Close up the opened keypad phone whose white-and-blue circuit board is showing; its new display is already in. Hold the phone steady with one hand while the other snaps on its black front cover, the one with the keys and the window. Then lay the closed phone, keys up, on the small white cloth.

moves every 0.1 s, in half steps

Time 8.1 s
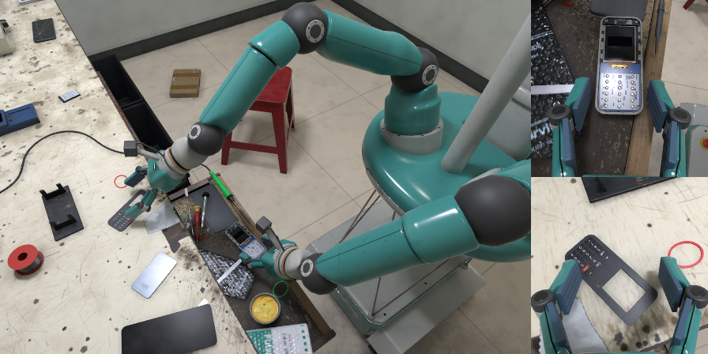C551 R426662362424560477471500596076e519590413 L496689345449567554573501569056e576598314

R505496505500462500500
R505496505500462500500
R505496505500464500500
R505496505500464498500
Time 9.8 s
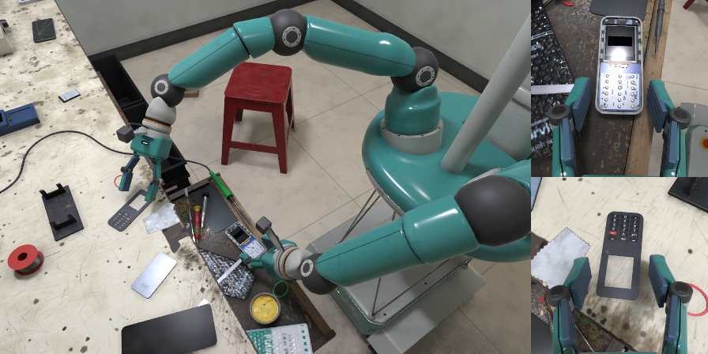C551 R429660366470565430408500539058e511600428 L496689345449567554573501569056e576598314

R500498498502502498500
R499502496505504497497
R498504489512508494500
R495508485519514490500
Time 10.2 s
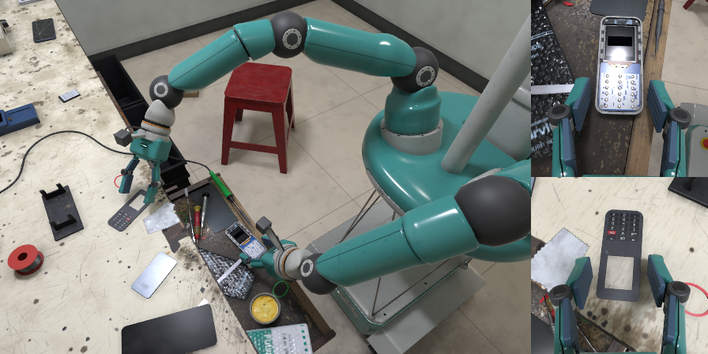C551 R428662365470569434409500542055e511601426 L496689345449567554573501569056e576598314

R493508486519516490500
R494510488516514491500
R497508493512508494500
R501506496
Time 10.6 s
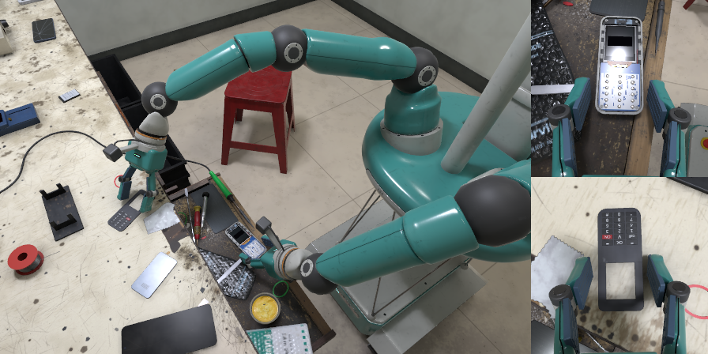C551 R427664362469578446414501551055e511604419 L496689345449567554573501569056e576598314

R500500500502502500500
hold
hold
R502500500500500500485
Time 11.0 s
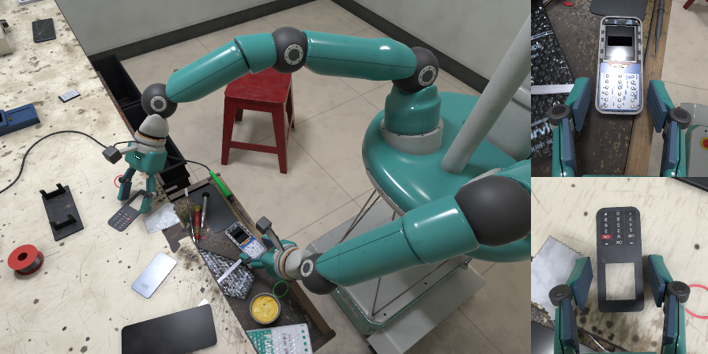C551 R427665362468579447414500551055e511605418 L496689345449567554573501569056e576598314

hold
hold
hold
hold
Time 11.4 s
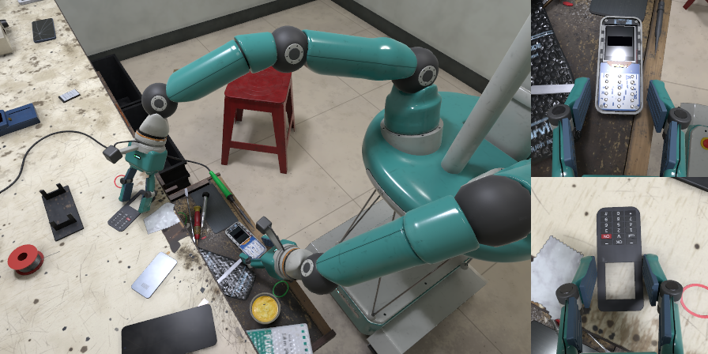C551 R427664362468579447414500551046e511604418 L496689345449567554573501569056e576598314

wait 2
R500494500500500500490
R502484500
R505474503
R507468504
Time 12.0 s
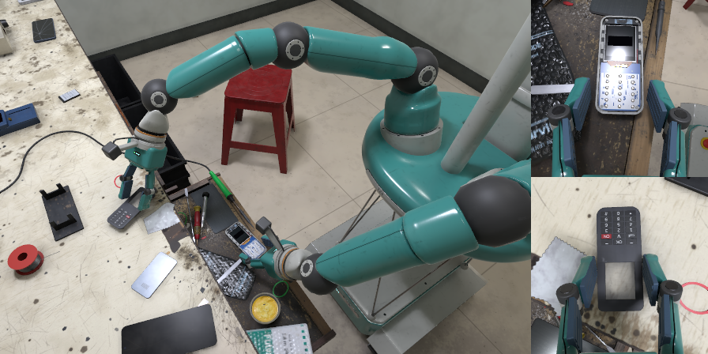C551 R428661362468579447414500551046e512602419 L496689345449567554573501569056e576598314

R503476503
R502490500
hold
hold
R502496500500498500500
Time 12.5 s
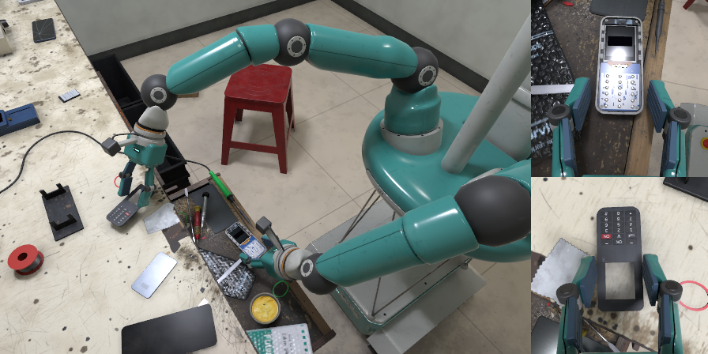C551 R428659362468579447414500551046e512601419 L496689345449567554573501569056e576598314

R508496502500494500500
R518496502500490500500
R530494503498480500500
R543494501498472500500
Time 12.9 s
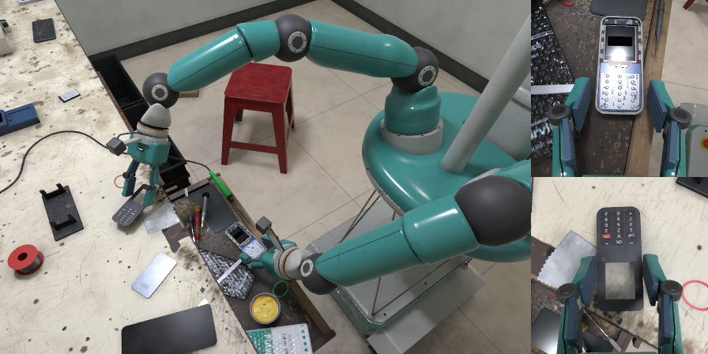C551 R432659362473579444410500543046e513599421 L496689345449567554573501569056e576598314

R551492503500468500500
R557492503500464500500
R557492503500462500500
R556494504500462498500
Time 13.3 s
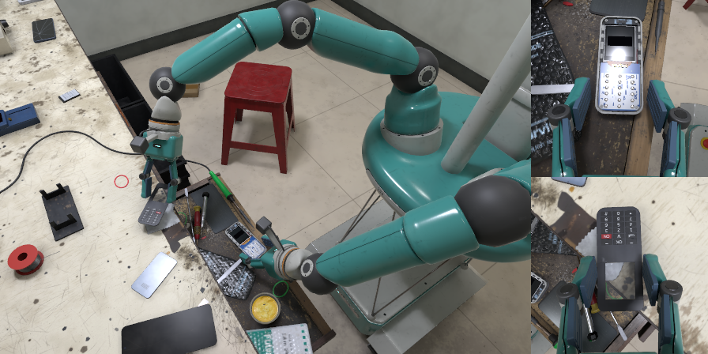C551 R443658363488578439402500518046e514593424 L496689345449567554573501569056e576598314

R556494504500462498500
R557494503500462500500
R559494503500462500500
R558494505500462500500
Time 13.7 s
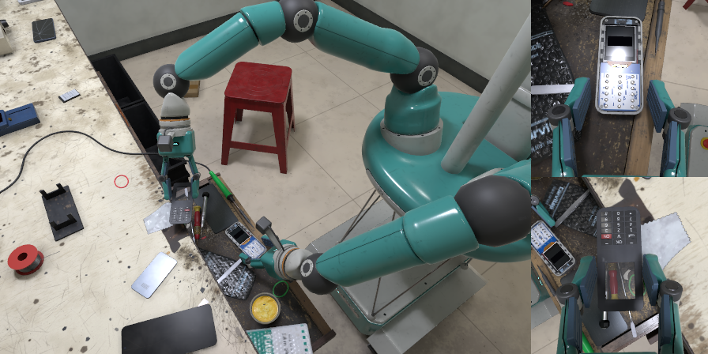C551 R456658363507579439401500489046e516590426 L496689345449567554573501569056e576598314

R556492504500462500500
R557494503500462498500
R555502500500464498500
R554512498500464500500
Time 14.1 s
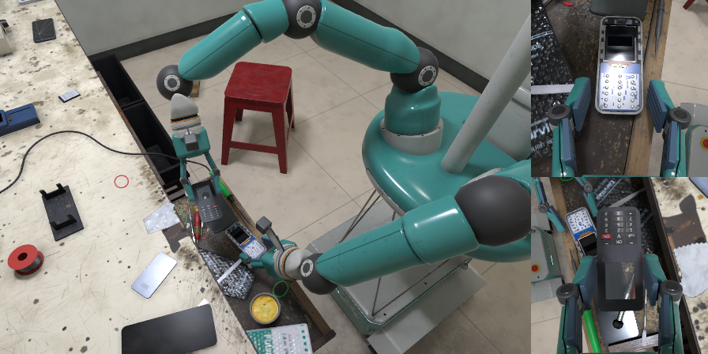C551 R468657364524579443408500462046e517589425 L496689345449567554573501569056e576598314

R551530493500466500500
R546548486500468500500
R541566481500470500500
R538574478500472500500
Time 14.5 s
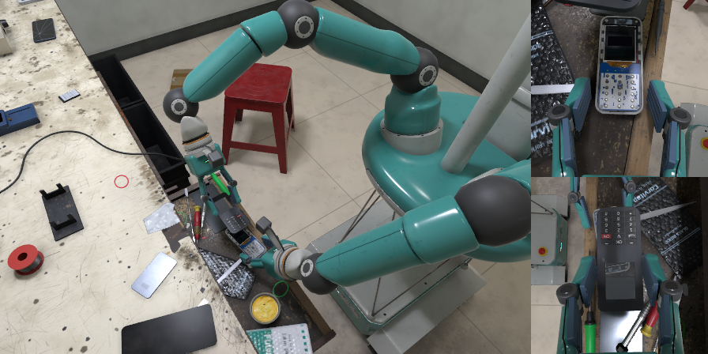C551 R478668361537579451420500440046e515593421 L496689345449567554573501569056e576598314

R534566477500478500500
R527554479500486500500
R520538484
R515526489500498500500
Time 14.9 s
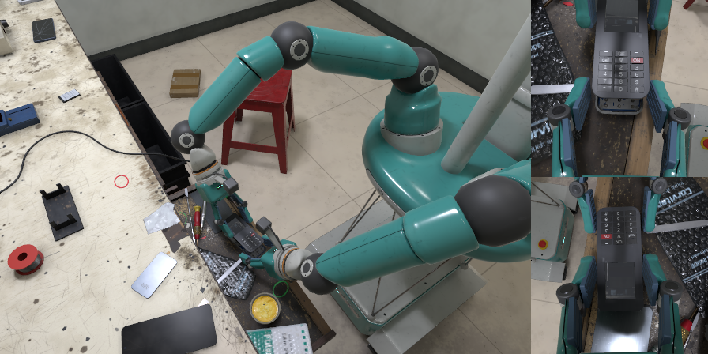C551 R484681356543578455428500431046e513601416 L496689344449567554573501569056e576598314

R510516492
R505510495
R502502498
hold
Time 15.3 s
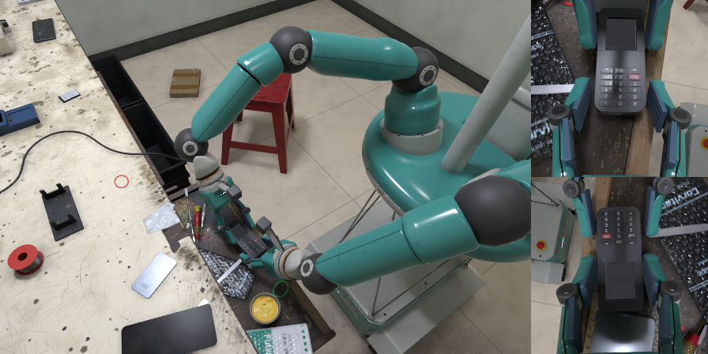C551 R486684355544578456428500430046e513602415 L496689345449567554573501569056e576598314

hold
R502498500
R502500498
R502504498
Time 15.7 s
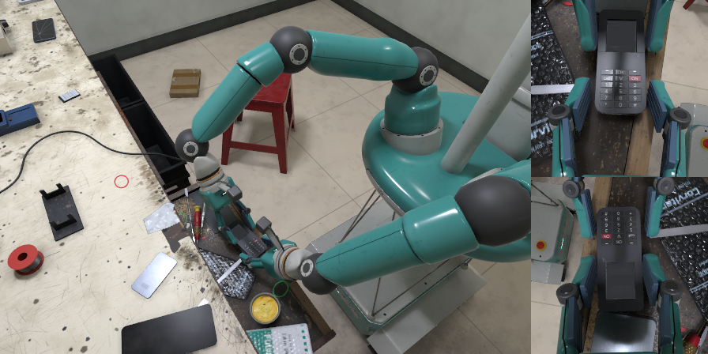C551 R486685355543578456428500430046e513602415 L496689345449567554573501569056e576598314

R502506500500502502500
R502504500
R500502500
hold
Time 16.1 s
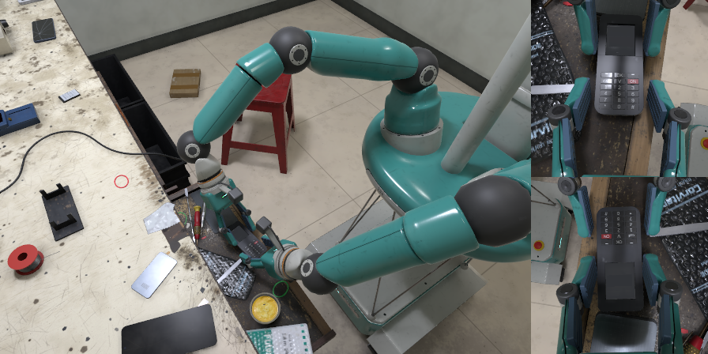C551 R486686355543579455428500431046e513602415 L496689345449567554573501569056e576598314

L500496500500500500487
hold
hold
hold
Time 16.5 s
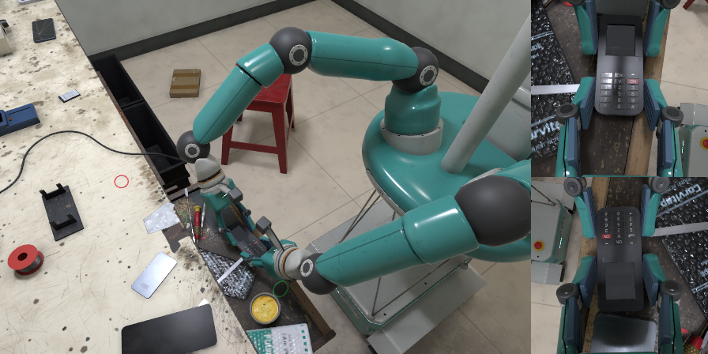C551 R486686355542579455428500431046e513603415 L496689344449567554573501569047e576598314

hold
hold
R502498500500500500510 L500498500500500500496
hold
hold
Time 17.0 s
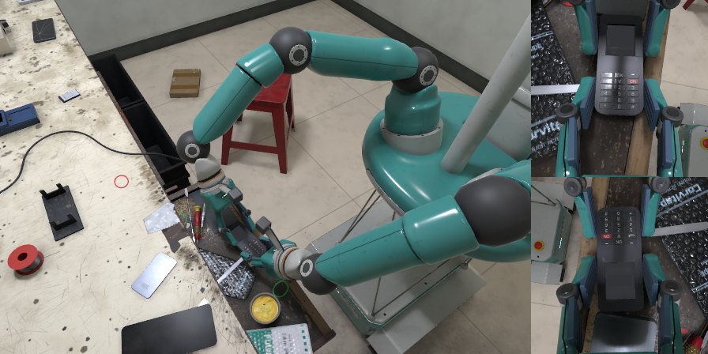C551 R486686355542579455428500431047e513603415 L495689344449567554573500569047e576598314

hold
hold
hold
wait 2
R500492502
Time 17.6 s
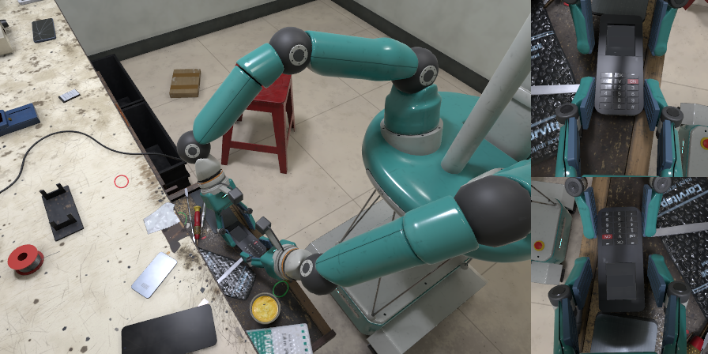C551 R486686355543579455428500431056e513603415 L495689344449567554573500569047e576598314

R500484502 L502500502
R502482498
R505486495 L502502502
R508492494497500497477
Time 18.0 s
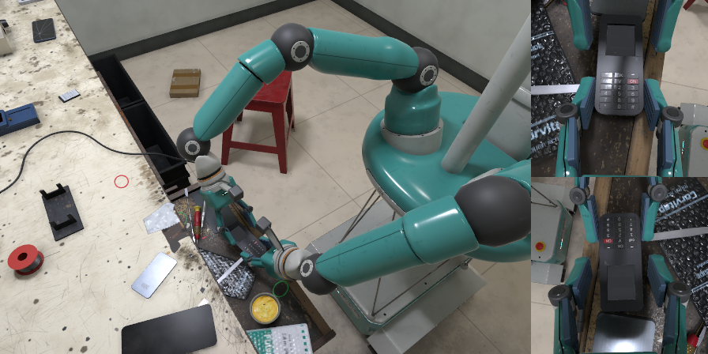C551 R487683354543578455428500431056e513601415 L495689344449567554573501569047e576598314

R510494490494500492500
R511498488490500490466
R510498490488500491500
R508498494491500494500
